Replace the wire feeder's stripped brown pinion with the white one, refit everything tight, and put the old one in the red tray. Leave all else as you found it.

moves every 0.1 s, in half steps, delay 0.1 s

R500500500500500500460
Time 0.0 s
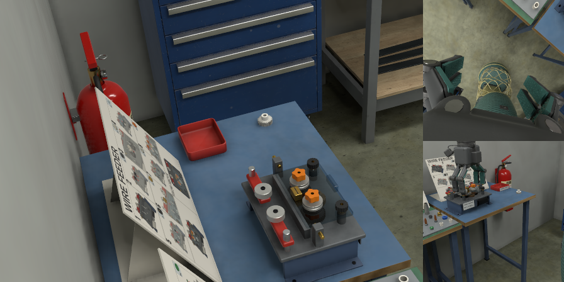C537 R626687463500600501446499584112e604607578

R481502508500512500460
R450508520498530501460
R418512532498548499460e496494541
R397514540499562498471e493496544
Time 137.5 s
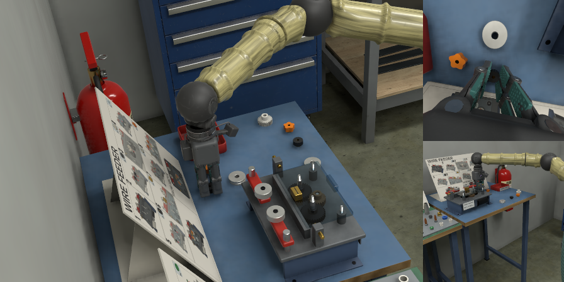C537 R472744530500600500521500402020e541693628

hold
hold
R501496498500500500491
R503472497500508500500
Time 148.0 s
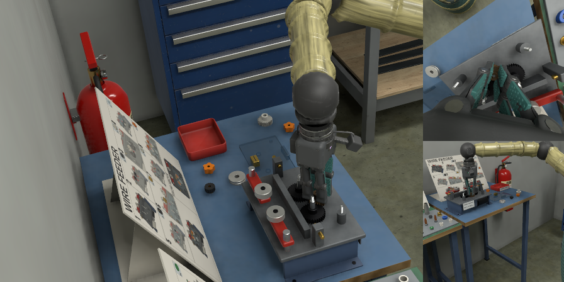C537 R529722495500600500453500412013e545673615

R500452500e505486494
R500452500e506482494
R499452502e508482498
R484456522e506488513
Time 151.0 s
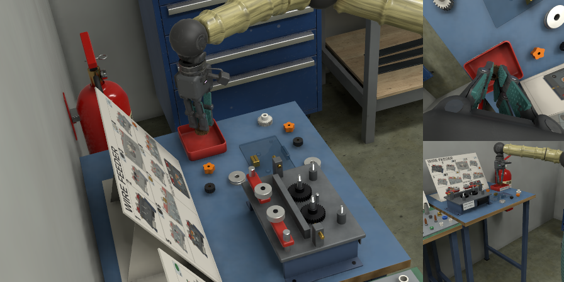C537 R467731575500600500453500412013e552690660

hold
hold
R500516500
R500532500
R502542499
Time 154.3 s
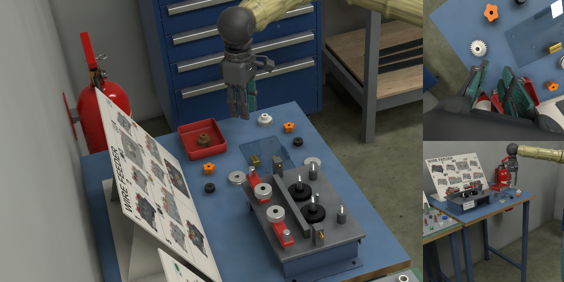C537 R497732587499600499453499412030e564695683

R562514525e529524539
R533510513
R511504503
hold
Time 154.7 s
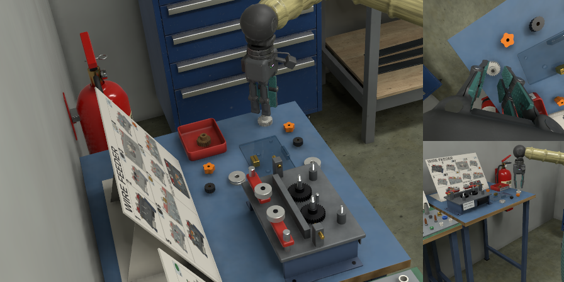C537 R508734592499600500453499412030e571700692

hold
R501516502
R499532504
R499536502
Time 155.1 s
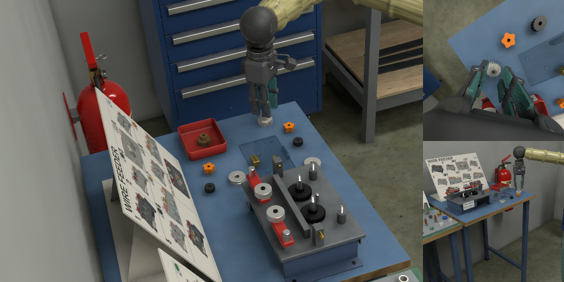C537 R508737592500600500453500412030e571701692

R502528499500500500470
R503516497
hold
hold
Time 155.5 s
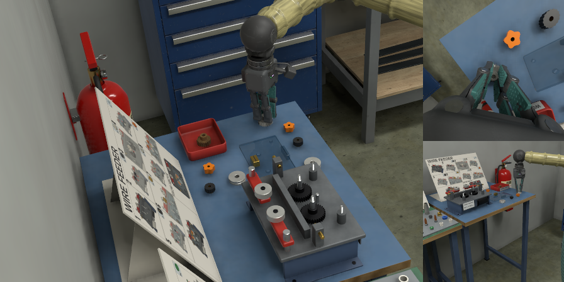C537 R507742592500600500453500412013e572702693

hold
hold
R501466498
R503434491
R510418459
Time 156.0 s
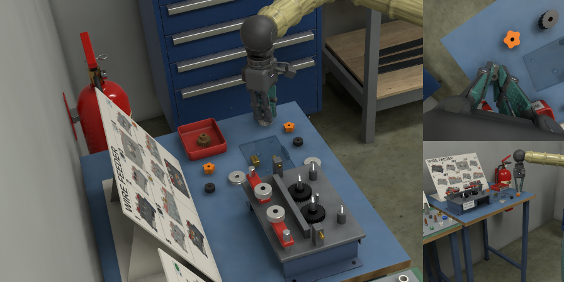C537 R507740592500600500453500412012e571701693

R516422424500498500500
R521434397e456454432
R527446385500498500500
R527454385500498500500
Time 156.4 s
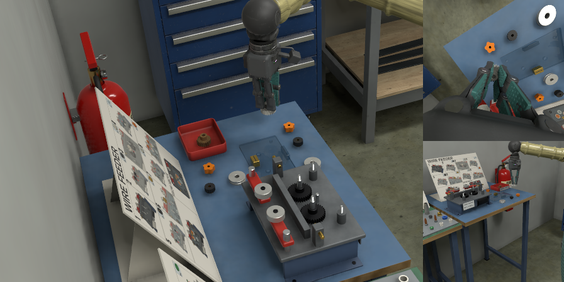C537 R510723579500600500454500411012e565692683

R525452385
R525454385498498501500e465452414
R527452383498496501500e465458408
R527452385e471456406
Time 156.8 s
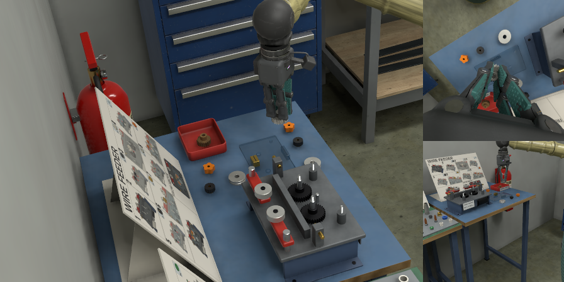C537 R516714554500600500455500411012e557681665

R525454385500498500500e477452405
R527458383e480456400
R528466380498498501500e483460398
R528480379e487468397
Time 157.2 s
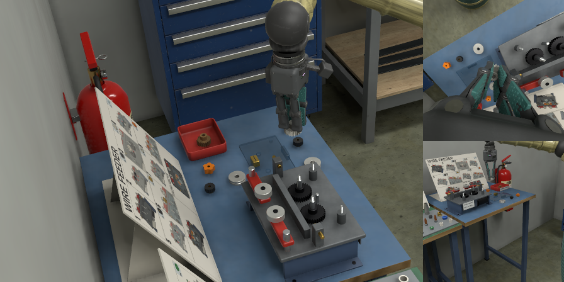C537 R522704529501600501456501410012e551671643

R528494380499498502500e489476397
R525506392e492482404
R520516410498498501500e493492423
R513530441498498501500e492506452
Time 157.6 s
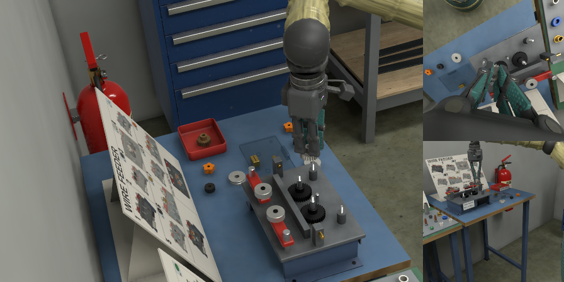C537 R528702504500600501458501409012e549665620

R507542469e491516478
R503542489
R500536500
R501532502
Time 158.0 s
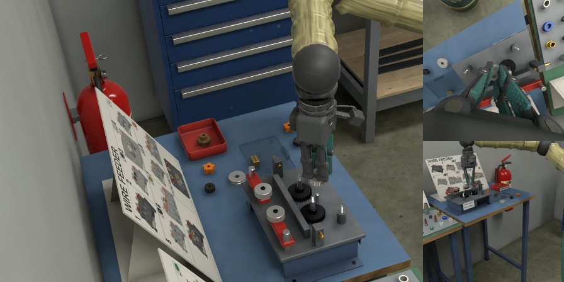C537 R530710495500600500458500409012e547667613

R500530500
R500518500
R502506499
hold
